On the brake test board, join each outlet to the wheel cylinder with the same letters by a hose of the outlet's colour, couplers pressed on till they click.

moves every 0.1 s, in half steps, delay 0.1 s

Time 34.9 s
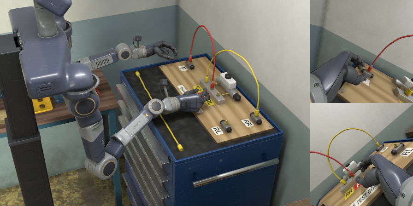C535 R545761631540520590592489462021t515529625i524565626m506565626r490541563l478539558e448781544 L519761709586541470457526413021t515471624i524435625m506435625r490460566l478461559e392769681

R488494464500476504500r500500502e490500472 L477492495511508512500l501500501e478478526
R490498467500478504500r500500502e492500476 L480492494510508511500e482478524
R491496466498478503500e495498478 L478494493509506513500e482478524
R489494462498474503500e502498475 L477494492510506514500
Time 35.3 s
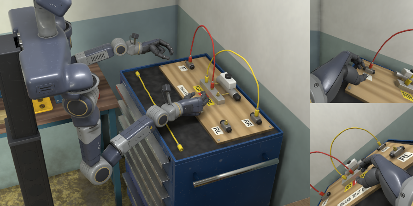C535 R542760624523522595597492478021t515529625i524565626m506565626r490541565l478539559e445781538 L515760708580551469450527418021t515471624i524435625m506435625r490460566l479461560e387764686

R487494458498472503500e506498475 L474492493512508515500
R487494454492470505500e513496473 L472492489514510516500
R485494450488468504500e525492469 L470492488515510517500
R483492449484468502500e533490464 L467494488514510519500
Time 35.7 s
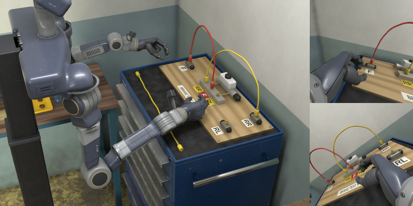C535 R538759615501527596600494500021t515529625i524565626m506565626r490541565l478539559e448780532 L508759706571563470442529424021t515471624i524435625m506435625r490460566l479461560e382758692

R483492449480470501500 L468494487514510519500
R483492449474476500500 L470494488514510519500
R484492447471482498500 L470494488515510517500
R483494449467486496500 L470496488515510517500
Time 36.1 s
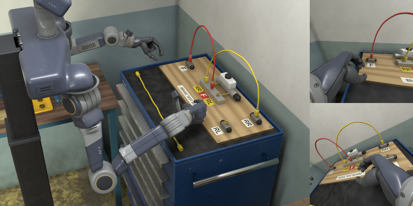C535 R534759603484544588598496519021t515529625i524565626m506565626r490541565l478539559e455777524 L501759704559576473433528432021t515471624i524435625m506435625r490460566l479461560e377750697

R482496450466490494500 L471496486514510519500
R484496451466492494500 L472498484514510519500
R483498453467494493500 L474500485514510519500
R484498454465496492500 L475500487514510519500
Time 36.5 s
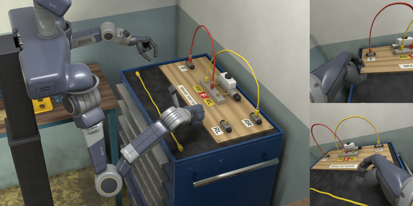C535 R531759592482566573597498526021t515529625i524565626m506565626r490541565l478539559e460774517 L495759702546586478424526440021t515471624i524435625m506435625r490460566l479461560e375743701

R485500457465496492500e521476464 L474500488514510519500
R484500459466496490500e520476465 L475502487514510519500
R483502460466496490500 L475504487514510519500
R484504461466498490500 L478504486514510519500
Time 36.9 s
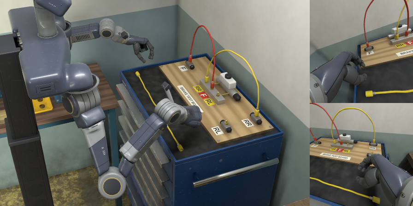C535 R527760582486584552596498529021t515529625i524565626m506565626r490541565l478539559e464769510 L489760699532594485416520449021t515471624i524435625m506435625r490460566l479461560e374735705

R485504464466498490500 L480506487514510519500e507462519
R486506467466498490500 L481508488515510517500e510462518
R487508468466500490500 L481508488517510518500
R488510474466500490500 L483510489516510520500
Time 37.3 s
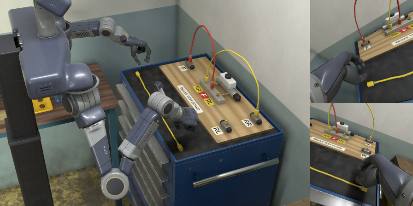C535 R525762574492596528595499530021t515529625i524565626m506565626r490541565l478539559e467765505 L484762697518598495411514457021t515471624i524435625m506435625r490460566l479461560e376728708

R489512476466498490500 L485510490514510519500
R490512479466498490500e522476484 L488512490514510519500
R490512482466498490500 L489514491514510519500
R491514485469500492500 L491516492514510516500
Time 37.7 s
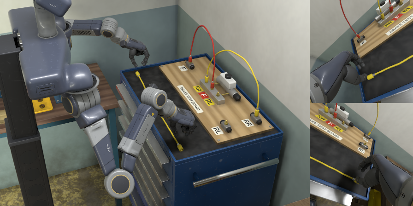C535 R523765568500600503595499531021t515529625i524565626m506565626r490541565l478539559e471761502 L481765696503600505406505466021t515471624i524435625m506435625r490460566l479461560e381722712

R491518487475500494500 L492518495510508514500
R492520490484498495500 L492518495506504509500
R495520492492498497500 L493518496
R496514495 L496514495502500501500
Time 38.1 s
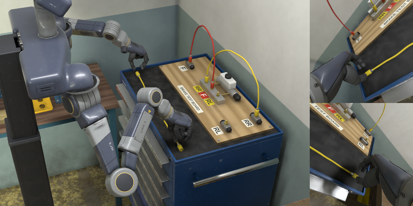C535 R522769566503599489595500532021t515529625i524565626m506565626r490541565l478539559e471760501 L480769695497599510405500469021t515471624i524435625m506435625r490460566l479461560e383721712

hold
hold
hold
hold
hold
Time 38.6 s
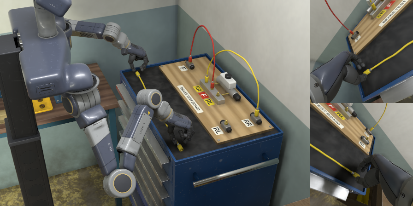C535 R522770566503599489595500532021t515529625i524565626m506565626r490541565l478539559e470761501 L480770695496599511405500469021t515471624i524435625m506435625r490460566l479461560e383722713

L497500501
hold
hold
R497512505 L501510491500502500500
R496524509500498500500 L504522483
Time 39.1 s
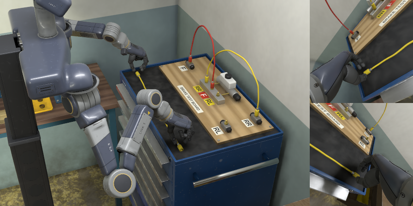C535 R522770566503599489595500532021t515529625i524565626m506565626r490541565l478539559e469761502 L480771695497599511405500469021t515471624i524435625m506435625r490460566l479461560e383722712

R496528507 L501526487500502500500
R497526501 L499524494
R498520499 L497520498e499506497
R498514499 L498512499
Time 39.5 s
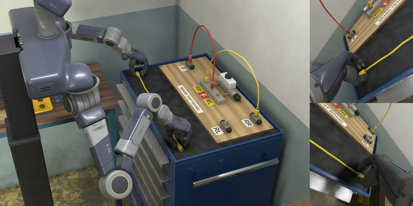C535 R522776567503599489595500533021t515529625i524565626m506565626r490541565l478539559e465764502 L480776693496599511404500471021t515471624i524435625m506435625r490460566l479461560e384725712

R498508499 L498506499
Ri500501500
hold
hold
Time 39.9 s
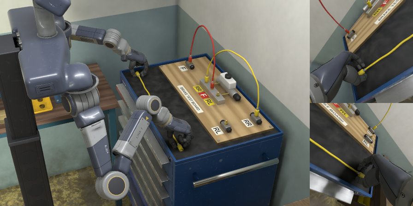C535 R522777567504599490595499533021t515529625i524564625m506565626r490541565l478539559e464764502 L480777693497599511404501470021t515472624i524436625m506435625r490460566l479461560e384725712

Rt500505500i500496500m500494500 Lt500495500i500504500m500505500
hold
Rt500506500i500495500m500494500 Lt500494500m500505500
Rt500505500i500494500m500496500 Lt500495500i500505500m500504500
R494508498t500502499i500499500m500498499 Lt500499500i500505500m500500499
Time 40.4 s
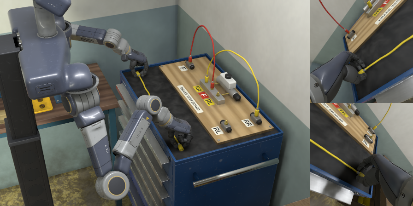C535 R522777567504599490595499533014t515532625i524562626m507560626r490541565l478539559e464764502 L481777693497599511404501470014t515468625i524438625m506440625r490460566l479461560e384725712

R494508498t500509497i499495498m499495497r500500499 L496508500t500498499i500503500m500501500
Rt501516494i498492496m499491495r500500497l501500497 Lt501490497i499503499m500504498r500500499l500500499
Rt501519493i498490496m499490495 Lt502483495i499505498m499509497r500500497l500500497
Rt501518493r500500497 Lt502479493i499508497m499511495
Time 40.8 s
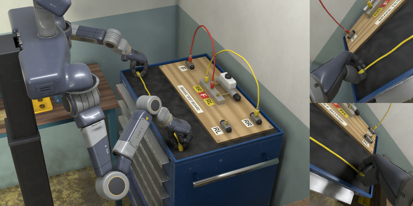C535 R522777567504599490595499533009t516535624i523559624m506560625r490541564l479539558e464764502 L481777693498599511404501471011t515465624i524440625m507439626r490460565l479461559e384726712

Rr500500497l500500498 Lt501482493i499509496m499512494r500500497
Rl500500498 L496506500t501481493m500511496r500500497l501499498
R498502499r500500497l500501498 L496504500i498509497m500511496l501499498
L496502500r500500497l501499498
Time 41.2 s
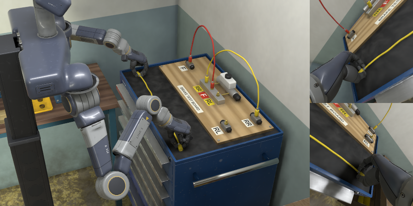C535 R522777567504599490595500533009t516536624i523559624m506560625r490541560l479540555e464764502 L480777693497599511404501471009t516463624i524440625m506439626r490460562l479460556e384726712

Rr500501497l500501498 Lr500500497l500500498
L496502500
Lr500499497l500500498
Rr500501498l500501498
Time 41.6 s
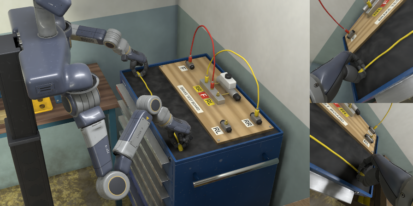C535 R522777567504599490595500533009t516536624i523559624m506560625r490541557l478541553e465764502 L480777693497599511404500471009t516463624i523440625m507439626r490460558l479460553e384725712

R498494499e509494497 L498494499
R499480502501502498500e520490499 L501482498497500501500m499512495r499499499l500499499
R502470501507504497500 L506470499489498495500
R503468502514506497500 L506466502478498490500
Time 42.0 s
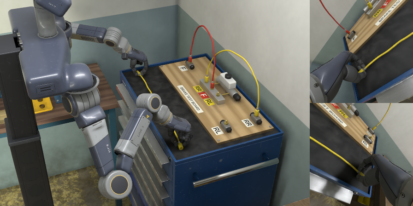C535 R522774568504600491595499531009t516536624i523559624m506560625r490542556l478542551e467763502 L481773693498600507405500470009t516464624i523440625m506440626r490459557l478459552e384724712

R506468502521508497500 L508468503470498488500r500498499l500499499
R508470503524508496500 L512472503468498487500
R512474500522508495500 L516474501466496486500
R513476501522510495500 L519476500466496486500e491516492
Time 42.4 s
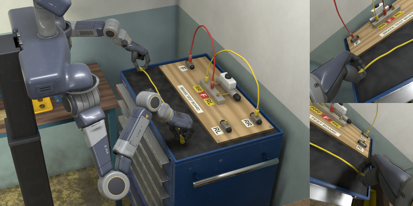C535 R524767569507599507597491525009t516536624i523559624m506560625r490542556l478542551e464765503 L484767693508598483405502468009t516464624i523440625m506440626r490457556l478458551e379727710

R514478504524510496500 L522478500466496486500
R515478503522510495500 L525478497466496486500
R518478502522508495500 L527480496465498485500
R518478505523508494500 L529480492466498486500
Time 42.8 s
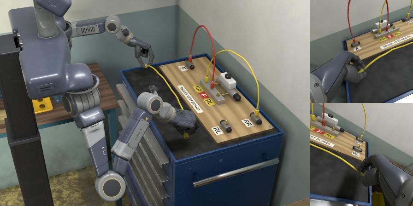C535 R528762571511597523598485516009t516536624i523559624m506560625r490542556l478542551e461767505 L491762692518589459406503465009t516464624i523440625m506440626r490457556l478458551e379733708

R520480506525510495500 L533482490466496486500
R522482507524510496500 L536484488466494486500e522532492
R523484505522510495500 L539484484466494486500e523532491
R523484508522510495500 L541486481468494484500e528538487
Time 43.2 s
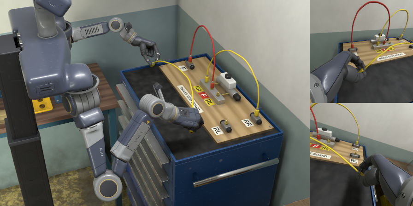C535 R534758573517590539598479505009t516536624i523559624m506560625r490542556l478542551e459770509 L499758688529573438408503461009t516464624i523440625m506440626r490457556l478458551e384740706

R523484508522508495500 L543486478468494484500e527542484
R525484509522508495500 L544488476468492484500e528542482
R525486509525510495500 L546490473470490483500
R525488509525510495500 L547490468470486483500
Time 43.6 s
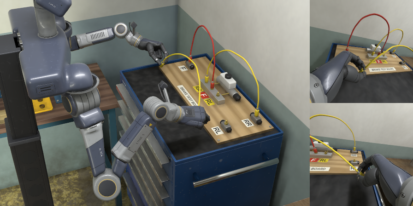C535 R540754576523582553597476495009t516536624i523559624m506560625r490542556l478542551e458772512 L510755683541552425411504455009t516464624i523440625m506440626r490457556l478458551e390749702

R528490508522510495500 L548490466470484483500
R527490510522508495500 L549492465475480484500
R525492509522508495500 L550496463479476484500e522524481
R522494510522508495500e494506513 L546496461485474486500e523518486
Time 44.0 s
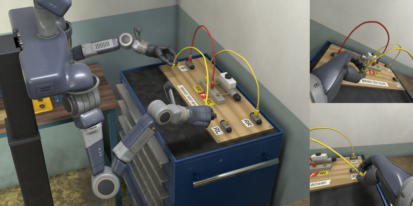C535 R547752579529571564595475484009t516536624i523559624m506560625r490542556l478542551e456774517 L522753675557531424419504441009t516464624i523440625m506440626r490457556l478458551e395757697

R522496510519508496500e497506512 L542494460489474488500e529536469
R521496509517508496500e497506515 L539490458492474490500e540570426
R519498507517508496500e494506517 L538492463495474492500e551586388
R519498507519508496500 L539498466497472493500e554576375
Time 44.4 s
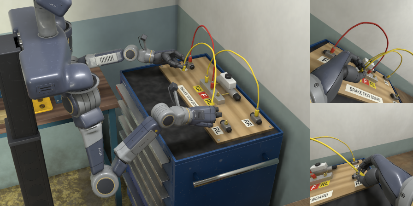C535 R552751581535561571594475475009t516536624i523559624m506560625r490542556l478542551e455776520 L532750667572521435432506427009t516464624i523440625m506440626r490457556l478458551e403769682

R519500507519508496500 L539502466499470494500
R518500509517508496500 L540502464500468496500
R517500511517508496500 L537504464501470498500
R515502510519506496500 L537504464501470498500
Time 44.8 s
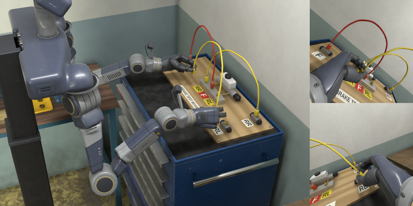C535 R557751583541550577591477466009t516536624i523559624m506560625r490542556l478542551e454777524 L541751660586519452450507414009t516464624i523440625m506440626r490457556l478458551e414778661

R515504510519506496500 L538502463502468497500
R518504509519508496500 L541500458503468495500
R520504510519510496500 L544500454503466495500
R517508511522510495500 L542502453503464495500
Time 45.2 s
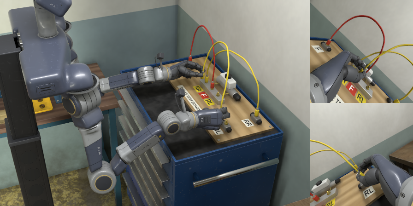C535 R561751586547537580588480458009t516536624i523559624m506560625r490542556l478542551e452779528 L551753652595518474472509404009t516464624i523440625m506440626r490457556l478458551e425777653

R515510510524510496500 L541504455503462495500
R513512509524510496500 L536506459503462495500
R513514509522510495500 L532508461504466498500
R512518508518508495500 L530512465504472498500
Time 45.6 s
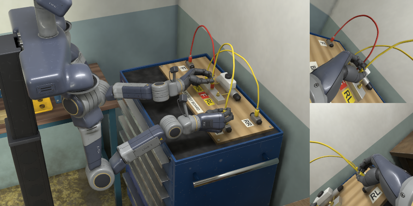C535 R566754588554521582584485448009t516536624i523559624m506560625r490542556l478542551e449780533 L560755643599516501500512401009t516464624i523440625m506440626r490457556l478458551e441770646

R507520507512504496500 L527516470501478498500
R503522507506502499500 L516518479500488500500
R501516503 L505516492
R497506501
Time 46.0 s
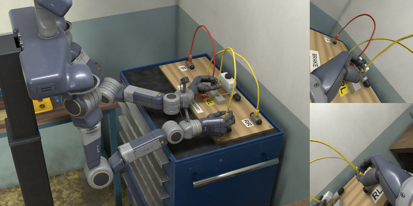C535 R568758589556515582583487446009t516536624i523559624m506560625r490542556l478542551e448780535 L564758639598515512510513401009t516464624i523440625m506440626r490457556l478458551e449765641

L497502501
hold
hold
hold
R497498501
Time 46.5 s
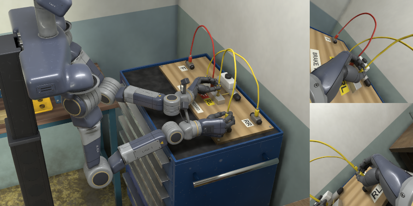C535 R567758589556515582583487446009t516536624i523559624m506560625r490542556l478542551e448780535 L564759639598515512510513401009t516464624i523440625m506440626r490457556l478458551e449765641

R496498502 L496498502
R495498504
hold
hold
R497504501499500497500 L499504502503504502500
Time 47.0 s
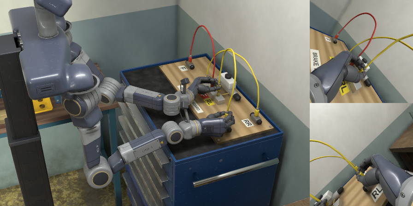C535 R567758590556515582583487446009t516536624i523559624m506560625r490542556l478542551e448780535 L564759639598515512510513401009t516464624i523440625m506440626r490457556l478458551e449765641

R496508502499500494500t502524490i499490497m500487494r499501500 L501508503507508504500t502475489i499512496m499514493
R495514504499500494500t502525489i499489496m500486493 L501512503505506503500t503473488m499515493
R496516502 L499514502i498513495
R497520501t502526489i498489496 L497520501
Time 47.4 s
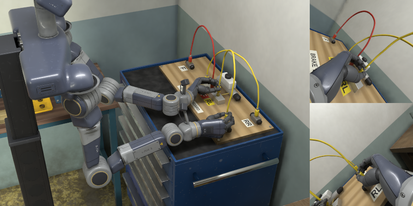C535 R567761590556514582583484446008t516536624i524559624m507560625r490543556l478542551e446781536 L565761639598517508506516401008t516463624i524440625m506440626r490457556l478458551e448766642

R497526501499500502500 L497526501502500501500
R498532503493500503500 L500532500501500506500
R498536506488500507500 L502536501501500510500
R500536507487500509500 L503536499501500513500
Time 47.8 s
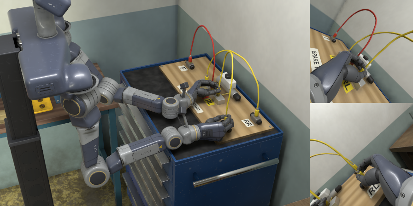C535 R567764590557515581582482446008t518538623i524560625m508561626r490543556l478542551e446781536 L565764639598518508505517402007t520462624i524440625m506440626r490457556l478458551e448766642

R500534507489500510500t499523489i497486495m497483492 L502536501500500514500
R500534507
R500530507496498507500 L503532502
R501516506503498502500 L502518504498500499500
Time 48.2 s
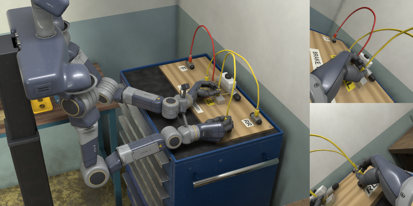C535 R566765590557520580582480447007t521541623i525563626m506563626r490543556l478542551e446780536 L564765638597521509505519402007t522460623i525438626m507439626r490457556l478458551e448766641

R502504504511500498500 L502504504500500493500
R501500503508500498500 L502500504500500496500
hold
Rt499524489i498486495m500484493 L500502504498500499500
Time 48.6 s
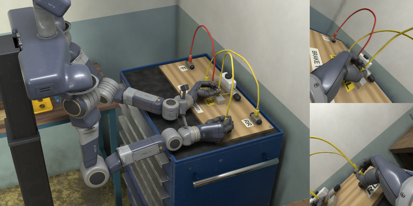C535 R567765590557514581582481446007t520539623i523561625m505561626r490543556l478542551e445781537 L565765638598517509505520402007t521461623i524439625m506440626r490457556l478458551e448766642

hold
L501502503
Rt499523490m500483493
Rm500484493 Lt498481492i498511497m499512495
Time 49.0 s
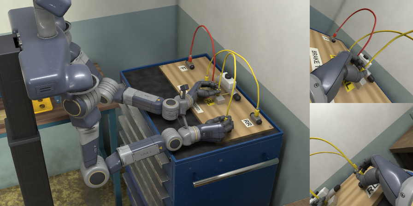C535 R567765590557514581582481446007t520539623i524561625m505561626r490543556l478542551e445781537 L565765639598517508505519402007t521461623i524439625m506440626r490457556l478458551e448766642

Rt498513494i499492497m500491495r500499502l500499501 Lt499493498i499504499m500504499
R498500503t496495500i500504500m501504498r500499504l501499503 L498500503t500501500i500499500m500499500
Rt496482501i500512500m501512499r501497507l501497506 Lt500502500i500498500m500498500
R496500500t495480502i500513500m501514500r500498508l501498507 L494500501t500503500i500497500m500497500
